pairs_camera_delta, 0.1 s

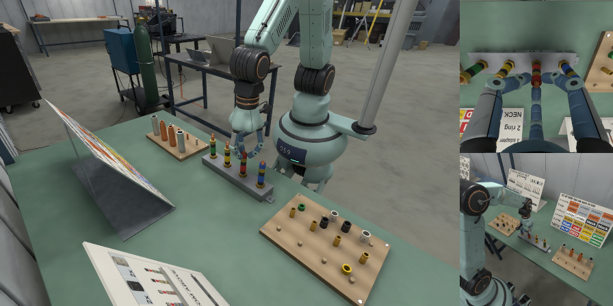R 42 -1 681, -2 83 56, 26 54 -80, 19, tips 0 -18 146, 15 9 146, -15 8 146. Base. Camera 496, 2 -83 -56

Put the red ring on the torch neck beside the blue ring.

position x=+0 y=+0 z=+0 grip=+5 thumb thumb_x=+0 thumb_y=-3 thumb_z=+0 index index_x=+2 index_y=+1 index_z=+0 middle middle_x=-3 middle_y=+2 middle_z=+0 | base forward=+0 left=+0 turn_left=+0.0
